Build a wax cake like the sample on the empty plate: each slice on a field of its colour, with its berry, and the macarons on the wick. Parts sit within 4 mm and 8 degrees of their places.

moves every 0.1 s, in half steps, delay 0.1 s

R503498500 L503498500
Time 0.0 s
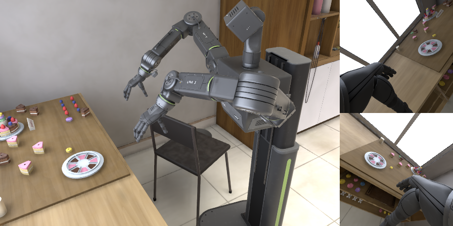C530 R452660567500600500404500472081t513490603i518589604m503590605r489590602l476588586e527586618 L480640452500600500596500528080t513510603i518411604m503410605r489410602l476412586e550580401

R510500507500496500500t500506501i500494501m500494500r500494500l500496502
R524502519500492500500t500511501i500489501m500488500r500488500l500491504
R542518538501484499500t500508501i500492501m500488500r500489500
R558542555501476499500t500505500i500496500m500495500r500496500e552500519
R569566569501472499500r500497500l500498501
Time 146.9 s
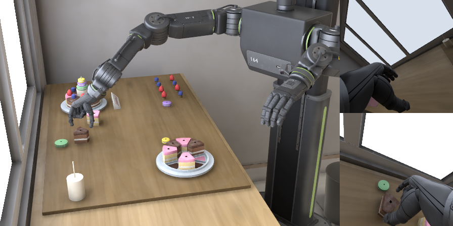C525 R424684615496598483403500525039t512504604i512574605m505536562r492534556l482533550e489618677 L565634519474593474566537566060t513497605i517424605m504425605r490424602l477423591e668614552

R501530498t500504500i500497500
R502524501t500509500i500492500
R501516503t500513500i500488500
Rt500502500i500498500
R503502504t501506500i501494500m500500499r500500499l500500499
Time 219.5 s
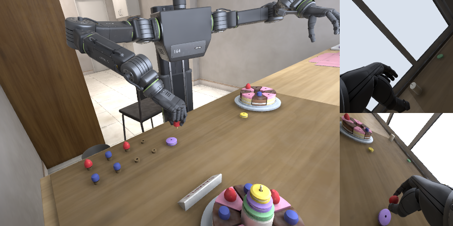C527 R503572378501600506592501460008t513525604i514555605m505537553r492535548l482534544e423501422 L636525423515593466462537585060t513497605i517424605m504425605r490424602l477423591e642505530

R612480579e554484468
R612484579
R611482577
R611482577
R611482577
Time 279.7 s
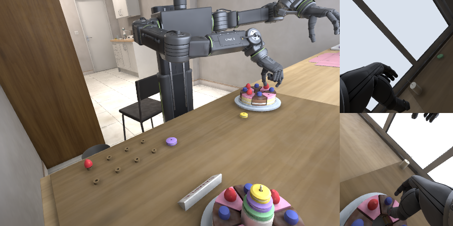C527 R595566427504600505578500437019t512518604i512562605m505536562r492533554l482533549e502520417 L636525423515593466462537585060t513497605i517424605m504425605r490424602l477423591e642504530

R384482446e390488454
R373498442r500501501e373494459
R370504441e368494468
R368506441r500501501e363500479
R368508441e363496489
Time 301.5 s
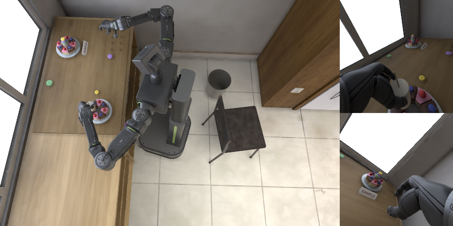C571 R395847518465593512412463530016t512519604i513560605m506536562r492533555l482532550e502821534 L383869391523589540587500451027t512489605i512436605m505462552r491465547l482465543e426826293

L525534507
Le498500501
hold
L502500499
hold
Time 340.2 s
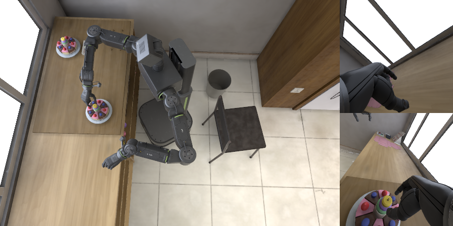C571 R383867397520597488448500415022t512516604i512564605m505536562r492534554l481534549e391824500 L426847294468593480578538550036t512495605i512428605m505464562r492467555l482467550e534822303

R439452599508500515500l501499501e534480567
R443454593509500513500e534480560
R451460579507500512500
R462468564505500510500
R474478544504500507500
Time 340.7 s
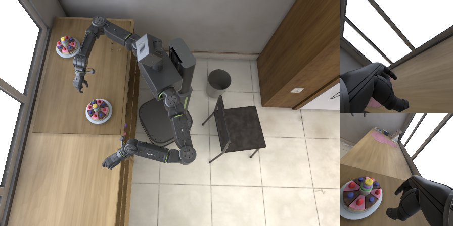C571 R370857416510599493448499415022t512516604i512564605m505536562r492534555l482533550e398820512 L426847294468593480578538550036t512495605i512428605m505464562r492467555l482467550e534822303

R483484530
hold
R498496508502500501500
hold
hold
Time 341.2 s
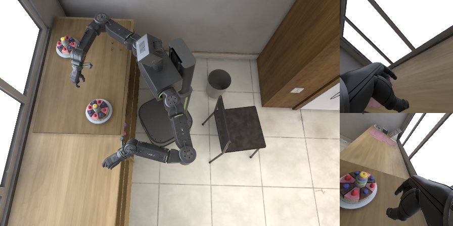C571 R367855421508600495448500415022t512516604i512564605m505536562r492534555l482533550e400820514 L426847294468593480578538550036t512495605i512428605m505464562r492467555l482467550e534822303

hold
B500502498
B502509494
B504519486
B507530478
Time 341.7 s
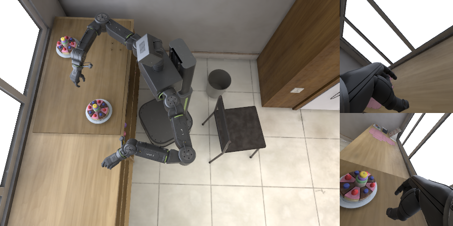C571 R368855422508600494446499416022t512516604i512564605m505536562r492534555l482533550e402820513 L425846293468593480579538548036t512495605i512428605m505464562r492467555l482467550e532822299

B509540471
B511548465
B512555460
B514560455
B515564452
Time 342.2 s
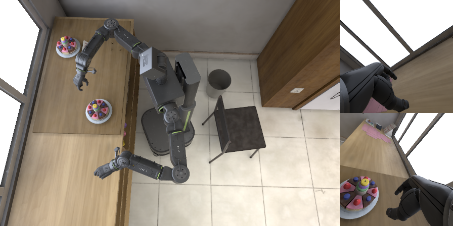C571 R374855413507600494436500423022t512516604i512564605m505536562r492534555l482533550e420820500 L414846278466593485585538538036t512495605i512428605m505464562r492467555l482467550e521822272

B516567450
B516568450
L502500499 B517568450
B516565452
B515561455
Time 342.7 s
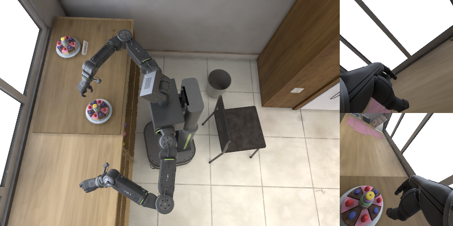C571 R381854401506600493423500436022t512516604i512564605m505536562r492534555l482533550e442820479 L396847261463593491590538522036t512495605i512428605m505464562r492467555l482467550e501822236

B513556459
B511549464
B509541470
B507531476
B505522483
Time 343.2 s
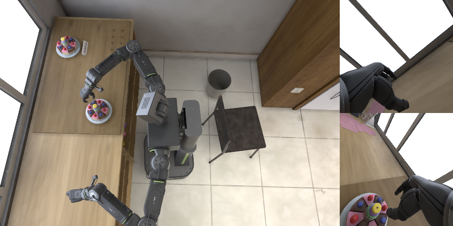C571 R385854393505600493416500446022t512516604i512564605m505536562r492534555l482533550e455820462 L382847252463593496592538511036t512495605i512428605m505464562r492467555l482467550e483822214

B502511491
B499506496
B494508493
B488518485
B483528477
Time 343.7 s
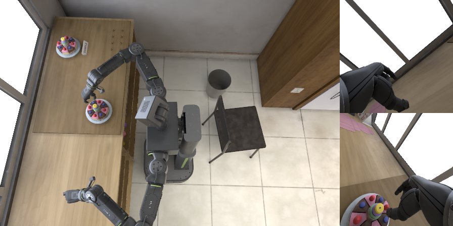C571 R388855393505600492414500449022t512516604i512564605m505536562r492534555l482533550e461820458 L381846252463593497592538507036t512495605i512428605m505464562r492467555l482467550e480822209

B478537470
B473544464
B470550458
B467554454
B466558452
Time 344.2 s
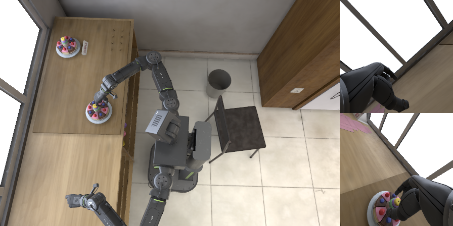C571 R411855385503600491408500461022t512516604i512564605m505536562r492534555l482533550e492820441 L385846247462593502592538495036t512495605i512428605m505464562r492467555l482467550e477822191

B464560451
B465561450
B465559450
B467557453
B469552457
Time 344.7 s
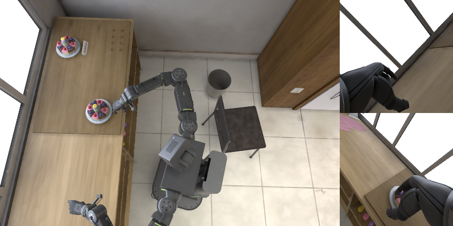C571 R439854371502600491402500478022t512516604i512564605m505536562r492534555l482533550e528820412 L388847239463593509590538479036t512495605i512428605m505464562r492467555l482467550e470822169

B472546462
B476539467
B481531474
B487522481
B492513489
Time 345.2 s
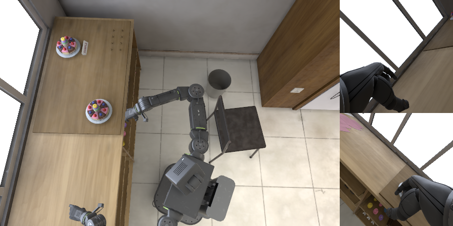C571 R455854359501600491401500489022t512516604i512564605m505536562r492534555l482533550e548820391 L390847235465593513587538469036t512495605i512428605m505464562r492467555l482467550e463822156

B495504494
B491497491
B482493481
B469491468
B458488457
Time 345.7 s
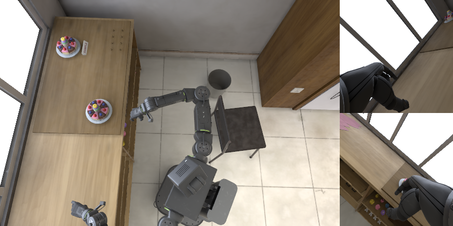C571 R467855364501600491400500495022t512516604i512564605m505536562r492534555l482533550e564820389 L395847243466593515585537464036t512495605i512428605m505464562r492467555l482467550e465822159

B449486448
B442485441
B437484435
B435483432
B435483432
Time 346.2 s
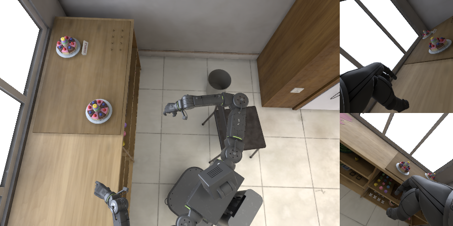C571 R523855372498600491401500516022t512516604i512564605m505536562r492534555l482533550e622820376 L427847269469593522575538446036t512495605i512428605m505464562r492467555l482467550e476822173

R501498498 B436483434
B440484438
B446485444
B454488452
B463490462
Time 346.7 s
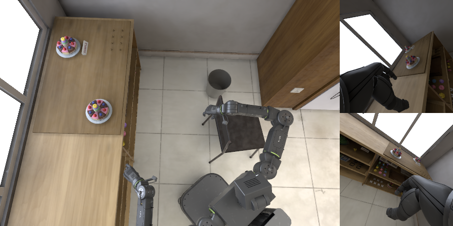C571 R579854368496600492407499537022t512516604i512564605m505536562r492534555l482533550e675820351 L463846288474593528562538431036t512495605i512428605m505464562r492467555l482467550e490822184

B474493473
B486495485
B496495492
B502487488
B503473474
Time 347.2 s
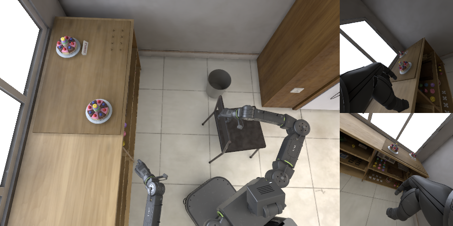C571 R593854366496600492409500542022t512516604i512564605m505536562r492534555l482533550e688820343 L473847293476593530558538428036t512495605i512428605m505464562r492467555l482467550e493822187

B503459460
B502448449
B502441443
B502438440
B502440441
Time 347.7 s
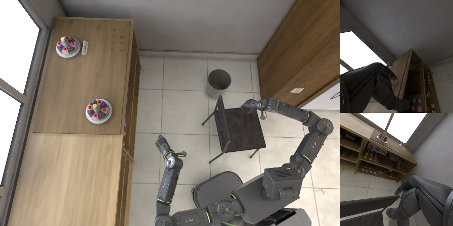C571 R636855383494600492418500557022t512516604i512564605m505536562r492534555l482533550e721820345 L505846331481593533545538419036t512495605i512428605m505464562r492467555l482467550e505822219

B502445446
B502454455
B502466467
B501481481
hold
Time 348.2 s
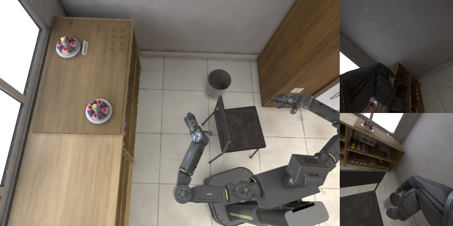C571 R681855393493600493428499570022t512516604i512564605m505536562r492534555l482533550e763820340 L544846363487593535531538413036t512495605i512428605m505464562r492467555l482467550e528822256

hold
hold
hold
hold
hold
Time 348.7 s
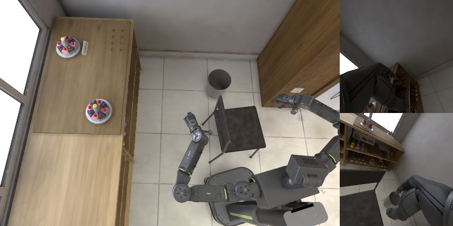C571 R680855393494600494428500570022t512516604i512564605m505536562r492534555l482533550e763820340 L542847363487593536531538413036t512495605i512428605m505464562r492467555l482467550e528822256

hold
hold
hold
Lt500501500i501497500m500500503r500500501
Lt500506501i502492501m499497517r500501509l500500502
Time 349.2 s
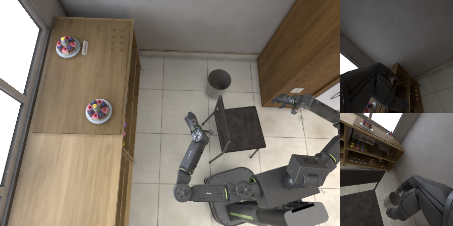C571 R680854393494600494428500570022t512516604i512564605m505536562r492534555l482533550e763820340 L542847363487593536531538413037t512495605i512427605m505464563r492467555l482467550e528822256

Lt500511500i504487500m498479536r499493530l501501518
Lt500514499i504488499m498458538r496466545l498483537
Li504492498m499451525r498445536l493454535
Li502496499m500469508r499450517l493449519
Lm500483500r501477502l495462500
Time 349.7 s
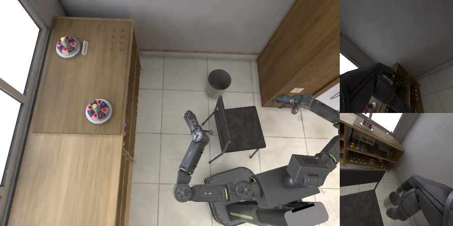C571 R680854393494600494428500570022t512516604i512564605m505536562r492534555l482533550e763820340 L542847363487593536531538413080t512509604i518412604m503417606r489420604l477430592e528822256

Lr501490498l500483494
Lr500496499l501493496
Rt500499500
Rt500496501i501505501m500501505r500499502 Ll500497498
Rt500487501i502514501m499504520r500497513l501498507
